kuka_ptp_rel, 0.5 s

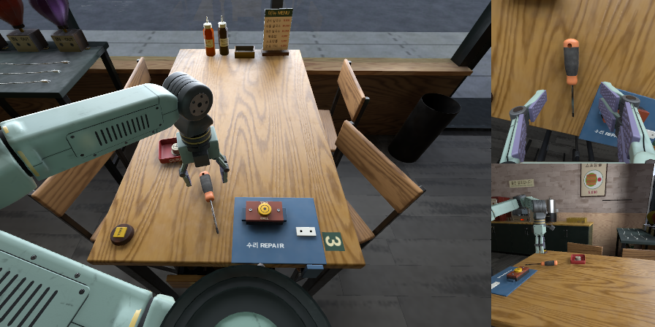R joints -81 107 87 127 75 82 -60, 593 104 112, 1 0 -100, 26 -96 0, 80. Torso joints 601. Base. Head 0 50. Camera 233 0 596, 64 0 -77, 0 -100 0

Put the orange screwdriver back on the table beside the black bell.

PTP_REL {A1 -4.09, A2 0.57, A3 -7.72, A4 4.81, A5 -4.80, A6 3.99, A7 -2.37}
GRIP(120.0)
